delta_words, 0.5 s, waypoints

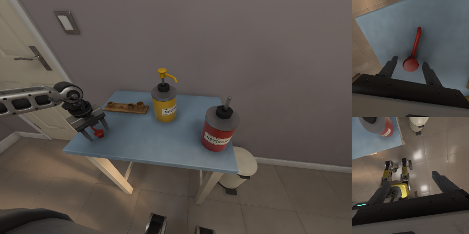R 254 68 59, 0 100 0, 99 0 -14, 110. L -346 419 329, 3 100 -2, 57 0 82, 66. Base. Camera 443, 0 70 72, 100 0 0

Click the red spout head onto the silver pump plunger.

R right 0 L down 1 tipaway 0 close 40 B500500500
